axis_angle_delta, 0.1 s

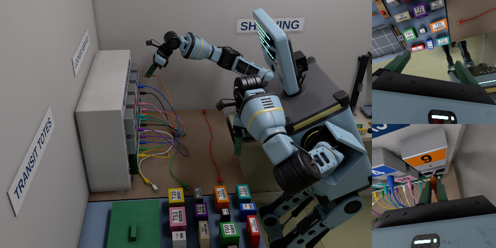R 682 -474 285, 58 0 -82, -2 -100 -1, 14. L 356 214 334, 0 0 -100, -48 -88 0, 110. Base. Camera 626 1227 1056, -6 -84 -53, -100 8 -1

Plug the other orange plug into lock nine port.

right position: 0.3 0.1 -0.1; rotation: 0.31 0.45 0.84 0.1; gripper: 0.0
left position: 0.0 0.0 0.0; rotation: 0.19 -0.19 0.96 0.1
base: 0.0 0.0 0.0
